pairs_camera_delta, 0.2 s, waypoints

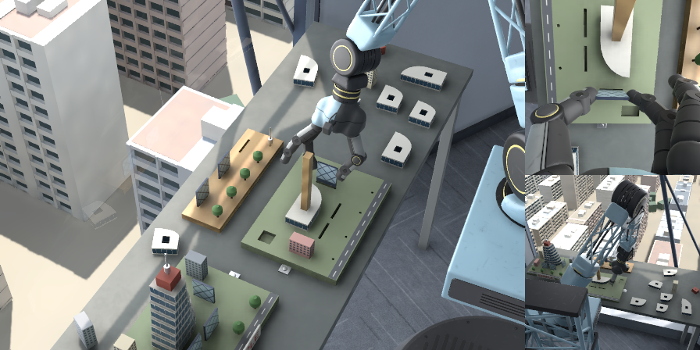R 150 -20 1940, -17 84 51, -88 -37 31, 45, tips 0 -36 176, 30 94 176, 0 33 177, -30 108 170. Base. Camera 1466, 0 -69 -72

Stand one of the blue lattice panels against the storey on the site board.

position x=-1 y=+6 z=+4 rotation rx=+0.0 ry=+0.2 rz=-0.2 grip=-15 thumb thumb_x=+0 thumb_y=+8 thumb_z=-2 index index_x=+0 index_y=+0 index_z=+0 middle middle_x=+0 middle_y=-11 middle_z=-2 ring ring_x=+0 ring_y=+0 ring_z=+0 | base forward=+0 left=+0 turn_left=+0.0
